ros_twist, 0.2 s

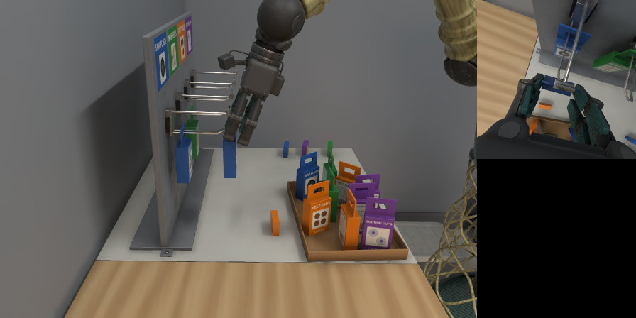R 944 -209 236, 27 -21 -94, -59 -81 1, 55. Camera 1418 489 522, -52 -76 -38, -83 56 -1

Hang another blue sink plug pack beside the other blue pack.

twist: {linear: {x: 0.046, y: -0.032, z: -0.011}, angular: {x: 0.00, y: 0.00, z: 0.00}}
gripper: {position: 0.052}
